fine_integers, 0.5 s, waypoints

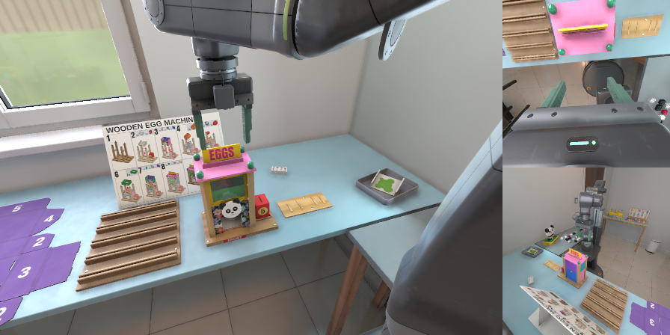R 442 177 1101, 0 1 -100, -1 -100 -1, 80. Base. Camera 21 242 1303, 81 -22 -54, -29 -96 -3
44212,17740,110093,-31352,137,-27,7997,0,0,0

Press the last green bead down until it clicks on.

44152,17647,110174,-31398,249,34,7995,36,-73,-7
